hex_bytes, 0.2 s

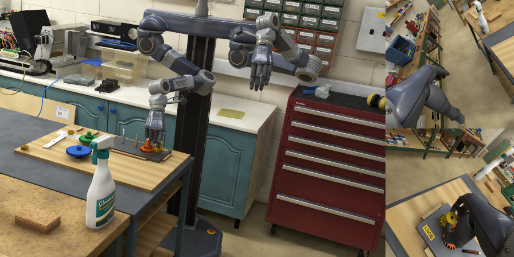R -64 666 1597, 0 100 -1, 4 -1 -100, 14, tips 17 26 107, 17 66 109, 7 45 63, -10 43 56, -22 42 51. L 266 364 1565, 0 100 0, 16 0 99, 96, tips 15 12 123, 21 -106 124, 4 -106 125, -13 -107 122, -28 -104 102. Base. Camera 724, 4 34 94, 99 -11 0

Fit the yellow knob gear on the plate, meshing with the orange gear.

8057F9858800800800FFF800800800800800800800800800800800800800800800800800800800800800000800800800800800800800800800800800800800800800800800800
